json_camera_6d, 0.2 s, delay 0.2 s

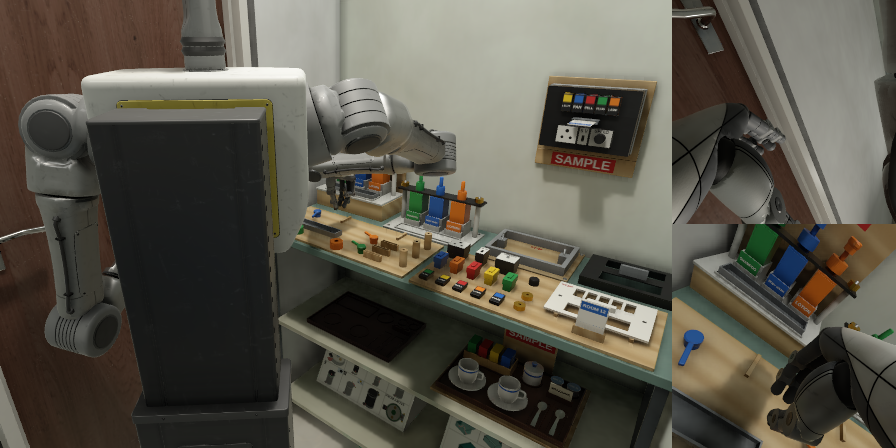R 10 -64 1452, 0 92 39, 63 -31 72, 15, tips 16 35 134, 25 66 135, 7 66 135, -11 44 72. L -529 -182 875, -32 -71 -63, 93 -35 -9, 104, tips 9 10 133, 25 -112 135, 6 -113 135, -11 -113 131. Base. Camera 612, 0 -92 -39
{"right": {"position": [0.010, -0.064, 1.452], "rotation": [-0.779, -0.243, 0.578, 0.627, -0.306, 0.716], "gripper": 0.015, "thumb": [0.016, 0.035, 0.134], "index": [0.025, 0.066, 0.135], "middle": [0.007, 0.066, 0.135], "ring": [-0.011, 0.044, 0.072]}, "left": {"position": [-0.529, -0.182, 0.875], "rotation": [0.157, 0.614, -0.774, 0.934, -0.347, -0.085], "gripper": 0.104, "thumb": [0.009, 0.010, 0.133], "index": [0.025, -0.112, 0.135], "middle": [0.006, -0.113, 0.135], "ring": [-0.011, -0.113, 0.131]}, "base": [0.000, 0.000, 0.000]}

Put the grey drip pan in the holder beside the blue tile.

{"right": {"position": [-0.068, -0.032, 1.468], "rotation": [-0.779, -0.243, 0.577, 0.626, -0.306, 0.717], "gripper": 0.014, "thumb": [0.016, 0.035, 0.134], "index": [0.025, 0.066, 0.135], "middle": [0.007, 0.066, 0.135], "ring": [-0.011, 0.044, 0.072]}, "left": {"position": [-0.530, -0.182, 0.875], "rotation": [0.157, 0.614, -0.774, 0.935, -0.344, -0.084], "gripper": 0.104, "thumb": [0.009, 0.010, 0.133], "index": [0.025, -0.112, 0.135], "middle": [0.006, -0.113, 0.135], "ring": [-0.011, -0.113, 0.131]}, "base": [0.000, 0.000, 0.000]}
